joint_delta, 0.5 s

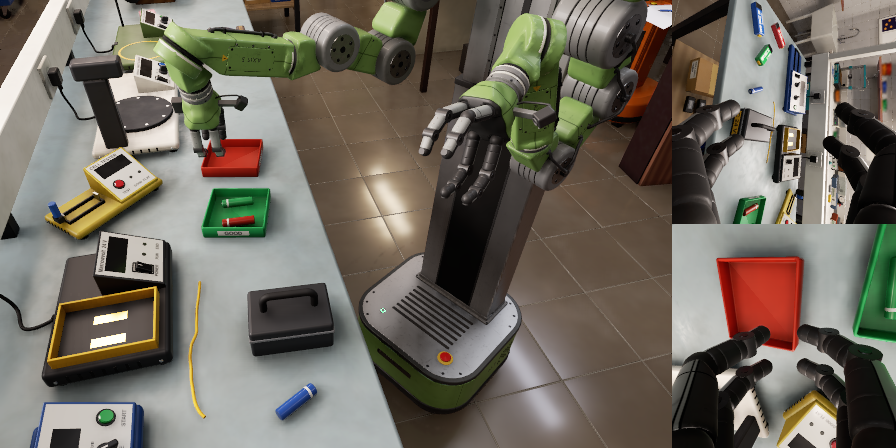R joints 8 20 82 5 91 160 45, 534 -338 101, -23 -26 -94, 61 71 -35, 24, tips 18 -20 146, 18 20 147, -18 20 147, -18 -20 147. L joints -8 -35 67 126 128 116 -46, 475 201 272, 89 11 -44, 45 -18 87, 87, tips 18 55 147, 18 -48 147, -18 -48 147, -18 48 147. Torso joints 668. Camera 972 482 664, -52 -53 -67, -72 70 1

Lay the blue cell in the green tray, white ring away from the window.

R608546496487449539395499t500501500i500500500m500500500r500500500 L538771665113419707552464t500484500i500522500m500522500r500478500 T497
